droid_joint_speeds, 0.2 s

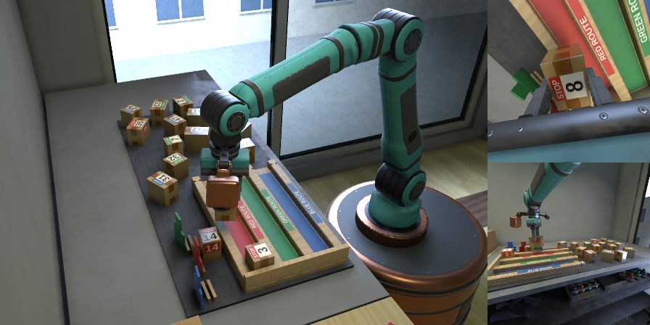R joints -34 14 87 -1 79 -54, 675 411 138, 1 -1 -100, -100 4 -1, 49. Camera 676 1324 852, -4 -83 -56, -100 5 0

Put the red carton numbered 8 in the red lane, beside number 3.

[-0.29, 0.00, 0.03, 0.02, -0.05, -0.65, 0.58]
